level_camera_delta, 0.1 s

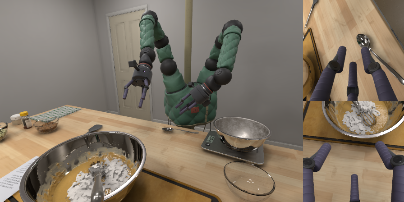R -71 176 589, -21 68 -70, -95 -32 -2, 80. L 133 276 730, -73 66 17, 51 37 78, 30. Camera 1311, -1 29 96, 100 5 0

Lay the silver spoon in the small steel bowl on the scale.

R500501500500500500500 L498541497499500501500
